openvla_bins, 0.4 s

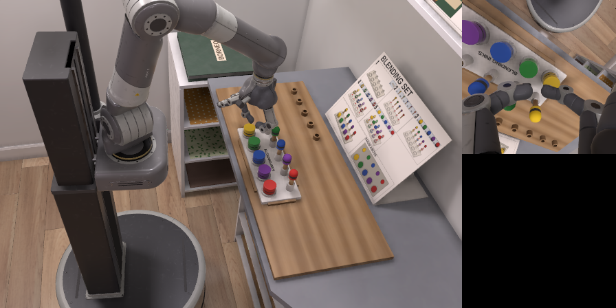R 72 -97 1441, -10 66 74, -70 -58 42, 12, tips 0 -22 158, 30 124 158, 0 13 160, -30 123 159. Base. Camera 1098, 7 -68 -73

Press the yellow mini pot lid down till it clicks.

119 126 168 129 127 127 0 128 132 128 128 128 128 128 125 128 128 128 128 128 128 128
